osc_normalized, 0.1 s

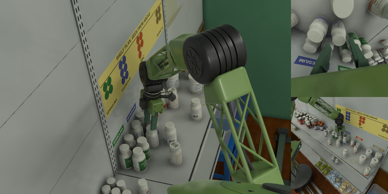R 797 98 111, -1 17 -98, -100 -4 0, 48. Base. Camera -299 449 1145, 75 -24 -61, -38 -92 -11

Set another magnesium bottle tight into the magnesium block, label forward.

[0.000, 0.000, -0.032, 0.000, 0.000, 0.000, 0.08, 0.000, 0.000, 0.000]
